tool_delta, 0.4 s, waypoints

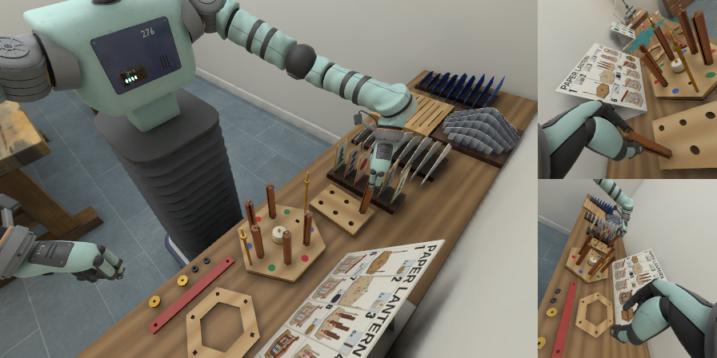R -289 399 172, 0 100 0, 100 0 8, 16, tips 13 20 104, 13 60 105, 5 36 62. L 232 537 460, 0 100 0, 29 -1 96, 7, tips 13 -25 105, 13 -52 106, 5 -37 62. Base. Camera 689, -5 74 67, 100 7 0

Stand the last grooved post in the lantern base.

R500500500t500499500i500500500m500500500 L500501494500500500493t501490496i502509496m500500495
